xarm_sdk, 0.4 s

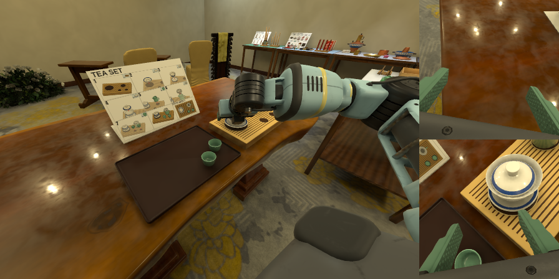R 601 -383 891, 63 -33 -70, -46 -89 1, 76. L 557 349 937, 79 -13 -60, -20 -98 -4, 105. Base. Head -33 38. Camera 232 -47 1165, 66 -43 -61, -55 -84 0
right.set_servo_cartesian([600.6, -382.9, 891.3, 179.6, -45.8, -27.2])
right.set_gripper_position(585)
left.set_servo_cartesian([556.8, 348.9, 936.9, -176.2, -53.2, -14.3])
left.set_gripper_position(809)
base.move(0.0, 0.0, 0.0)
head.move(-33.3, 37.7)

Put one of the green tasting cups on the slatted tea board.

right.set_servo_cartesian([572.3, -303.4, 871.8, 179.6, -46.0, -29.1])
left.set_servo_cartesian([556.8, 349.0, 936.5, -176.2, -53.2, -14.3])
base.move(0.1, -0.1, 0.0)
